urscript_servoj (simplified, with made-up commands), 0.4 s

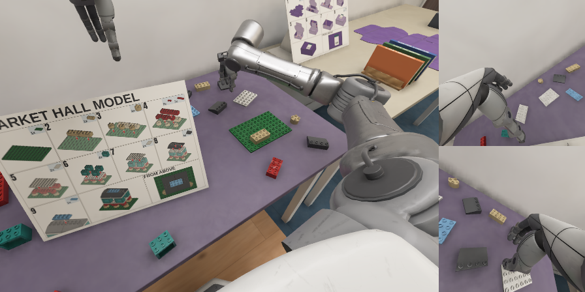R joints 40 63 -33 95 50 -73 45, 712 -463 74, -5 1 -100, 98 -21 -5, 43, tips 14 21 134, 26 80 135, 6 80 135, -11 44 71. L joints 114 28 -82 66 -97 78 -116, 680 -103 324, 0 0 -100, -100 0 0, 104, tips 9 10 133, 25 -112 135, 6 -113 135, -11 -113 131. Torso joints 580. Base. Camera 122 -45 535, 55 -35 -75, -54 -84 0
right: servoj([0.7041, 1.1042, -0.5846, 1.6623, 0.8690, -1.2736, 0.7837])
right: rq_move(150)
right: set_thumb([0.014, 0.021, 0.134])
right: set_index([0.026, 0.080, 0.135])
right: set_middle([0.006, 0.080, 0.135])
right: set_ring([-0.011, 0.044, 0.071])
left: servoj([1.9969, 0.4842, -1.4361, 1.1542, -1.6881, 1.3608, -2.0162])
left: rq_move(0)
left: set_thumb([0.009, 0.010, 0.133])
left: set_index([0.025, -0.112, 0.135])
left: set_middle([0.006, -0.113, 0.135])
left: set_ring([-0.011, -0.113, 0.131])
set_torso([0.580])
set_base([0.000, 0.000, 0.0000])

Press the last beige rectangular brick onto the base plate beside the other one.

right: servoj([0.9064, 0.8987, -0.6791, 1.3164, 0.8154, -1.2011, 0.6685])
right: rq_move(151)
right: set_middle([0.007, 0.080, 0.135])
right: set_ring([-0.011, 0.044, 0.072])
left: servoj([1.9975, 0.4844, -1.4356, 1.1559, -1.6874, 1.3616, -2.0147])
set_base([0.000, 0.000, -0.0003])
